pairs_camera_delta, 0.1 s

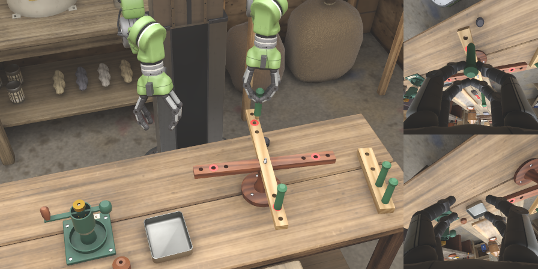R -116 -32 1420, 9 89 45, 97 2 -23, 55, tips 19 -35 146, 18 36 147, -18 35 146, -18 -35 147. L 162 -106 1431, -5 88 48, 99 10 -10, 13, tips 18 15 146, 18 -14 146, -18 -5 143, -18 5 143. Base. Camera 2003, 0 -69 -72

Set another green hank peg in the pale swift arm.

R: position x=+0 y=+0 z=+0 grip=-1 thumb thumb_x=+0 thumb_y=+0 thumb_z=+0 index index_x=+0 index_y=+0 index_z=+0 middle middle_x=+0 middle_y=+1 middle_z=+0 ring ring_x=+0 ring_y=-1 ring_z=+0 | L: position x=-1 y=+2 z=-2 grip=-12 thumb thumb_x=+0 thumb_y=-16 thumb_z=-7 index index_x=+0 index_y=+21 index_z=-10 middle middle_x=+0 middle_y=+14 middle_z=-7 ring ring_x=+0 ring_y=-14 ring_z=-7 | base forward=+0 left=+0 turn_left=+0.0
